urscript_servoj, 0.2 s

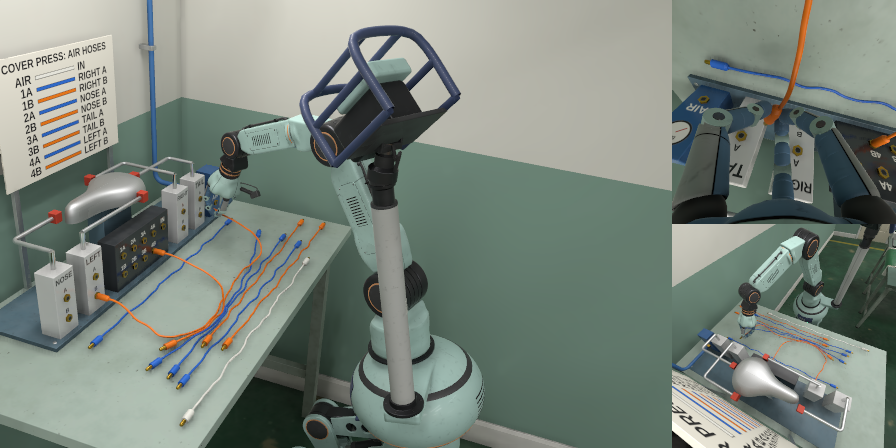R joints 21 13 89 6 45 -95, 554 -201 106, 33 -13 -93, 32 95 -1, 7, tips 0 -24 146, 2 0 145, -7 1 148. Torso joints 84. Base. Camera -206 1296 919, 23 -87 -44, -95 -30 10
servoj([0.3692, 0.2311, 1.5471, 0.1071, 0.7897, -1.6568])
rq_move(243)
set_thumb([0.000, -0.024, 0.146])
set_index([0.002, 0.000, 0.145])
set_middle([-0.007, 0.001, 0.148])
set_torso([0.084])
set_base([0.000, 0.000, 0.0000])

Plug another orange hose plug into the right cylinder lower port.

servoj([0.3467, 0.2457, 1.5601, 0.1870, 0.7682, -1.8360])
rq_move(219)
set_thumb([0.000, -0.007, 0.138])
set_index([-0.020, -0.012, 0.128])
set_middle([0.021, -0.012, 0.127])
set_base([0.000, 0.000, 0.0001])
